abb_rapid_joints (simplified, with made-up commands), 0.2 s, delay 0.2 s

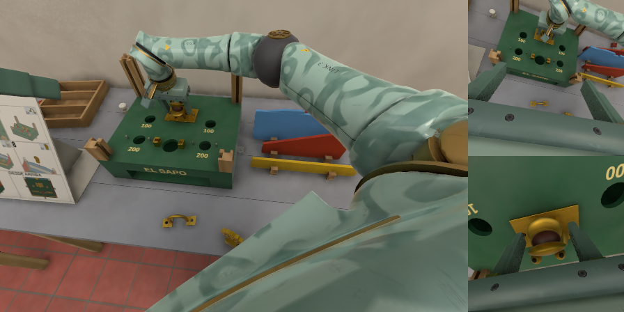R joints 87 17 -91 59 -137 99 -125, 616 -162 149, 17 -14 -98, 65 76 0, 63. L joints 93 41 -50 132 115 -103 -94, 393 71 446, 51 -53 -68, -63 -76 12, 110. Torso joints 408. Base. Head -34 54. Camera 104 -41 572, 48 -33 -81, -56 -83 0
T_ROB_R: MoveAbsJ [87.0,17.0,-91.3,59.1,-136.9,98.7,-125.5], v10, fine, tool0;
T_ROB_R: g_MoveTo 63.1;
T_ROB_L: MoveAbsJ [92.9,41.1,-50.3,132.2,114.8,-103.4,-94.3], v10, fine, tool0;
T_ROB_L: g_MoveTo 110.0;
Set_torso [407.7];
Set_base [0.0,0.0,0.0];
Set_head [-34.0,54.4];

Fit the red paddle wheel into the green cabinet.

T_ROB_R: MoveAbsJ [87.4,17.1,-91.3,59.5,-136.7,99.1,-125.6], v10, fine, tool0;
Set_base [0.0,-0.1,0.0];
Set_head [-34.4,54.4];
